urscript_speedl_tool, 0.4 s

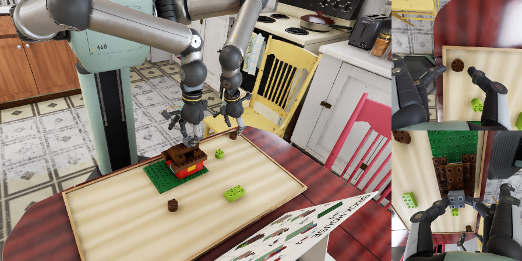R 13 519 651, 0 100 0, -56 0 83, 25, tips 0 -22 144, 23 87 141, 0 20 146, -23 79 145. L 195 593 830, 21 97 12, 52 0 -85, 43, tips 0 31 145, 23 -101 131, 0 -29 147, -23 -103 129. Base. Camera 1411, 4 60 80, 100 -7 0

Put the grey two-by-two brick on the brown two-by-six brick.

speedl(in_tool([-0.001, -0.002, -0.010, 0.00, 0.00, 0.00]), a=5) # right
rq_move(178) # right
set_thumb([0.000, -0.053, 0.011]) # right
set_index([0.000, 0.009, -0.008]) # right
set_middle([0.000, 0.070, 0.020]) # right
set_ring([0.000, 0.018, -0.010]) # right
speedl(in_tool([0.000, 0.000, 0.000, 0.00, 0.00, 0.00]), a=5) # left
rq_move(168) # left
set_thumb([0.000, 0.000, 0.000]) # left
set_index([0.000, 0.000, 0.000]) # left
set_middle([0.000, 0.000, 0.000]) # left
set_ring([0.000, 0.000, 0.000]) # left
set_base([0.000, 0.000, 0.000])
